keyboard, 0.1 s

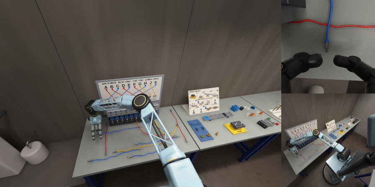R -403 888 679, -1 100 1, 20 1 -98, 19, tips 0 -22 158, 30 124 157, 0 20 160, -30 125 157. Base. Head -9 36. Camera 1005, 0 58 81, 100 0 0

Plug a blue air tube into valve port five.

> f4
